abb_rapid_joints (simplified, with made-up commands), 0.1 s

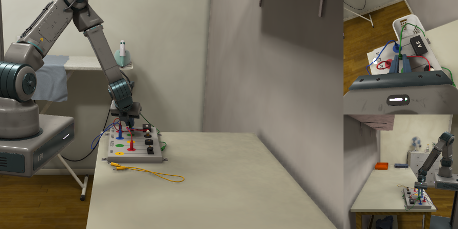R joints -80 47 -33 126 -56 -50 37, 308 458 66, 1 66 -75, 100 -2 -1, 10. Torso joints 515. Camera 747 -1271 605, -15 95 -27, 99 17 4
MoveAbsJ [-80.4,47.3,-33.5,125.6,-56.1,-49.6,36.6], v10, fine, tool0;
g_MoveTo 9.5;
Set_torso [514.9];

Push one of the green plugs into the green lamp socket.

MoveAbsJ [-78.5,46.7,-34.9,128.8,-57.1,-52.5,33.7], v200, fine, tool0;
g_MoveTo 0.0;
